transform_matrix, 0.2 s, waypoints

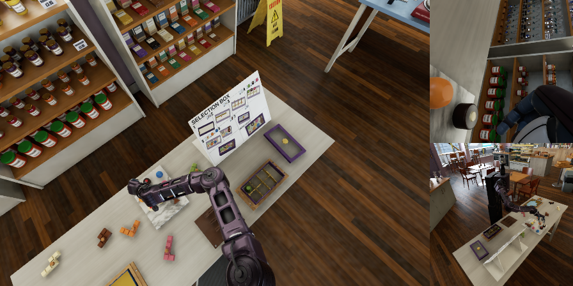R 624 -227 80, 38 -48 -79, 81 58 3, 19, tips 12 18 104, 12 61 105, 5 36 62, -8 34 55, -18 32 50. Base. Camera 152 -210 1008, 26 -35 -90, -88 -48 -6
matrix: -0.444 0.813 0.377 0.624 0.654 0.582 -0.484 -0.227 -0.612 0.032 -0.790 0.080; gripper: 0.019; thumb: 0.012 0.018 0.104; index: 0.012 0.061 0.105; middle: 0.005 0.036 0.062; ring: -0.008 0.034 0.055; little: -0.018 0.032 0.050
base: 0.000 0.000 0.000

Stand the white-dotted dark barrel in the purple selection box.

matrix: -0.422 0.833 0.359 0.650 0.670 0.553 -0.496 -0.206 -0.611 0.031 -0.791 0.073; middle: 0.005 0.037 0.062; little: -0.018 0.033 0.049
